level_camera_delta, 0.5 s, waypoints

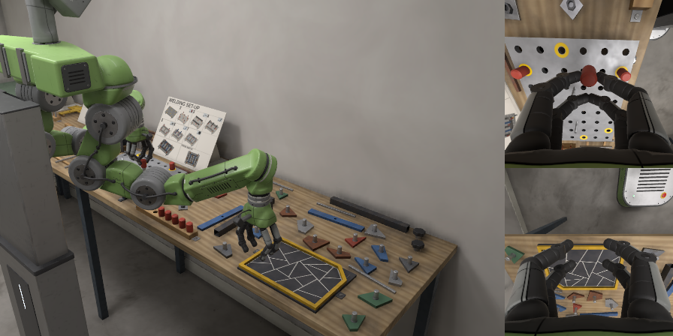R 18 716 1038, 0 100 0, -76 0 65, 44, tips 18 -30 146, 18 30 147, -18 30 147, -18 -30 147. L -464 737 1711, 0 100 -1, -67 0 -74, 17, tips 18 16 145, 18 -17 146, -18 -5 141, -18 5 141. Base. Camera 873, 0 41 91, 100 0 0

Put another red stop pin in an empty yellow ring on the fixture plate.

R500500500500500500501t500501500i500500500m500500500r500500500 L389519556501500500485t500474487i500536480m500522487r500478487 B500500500
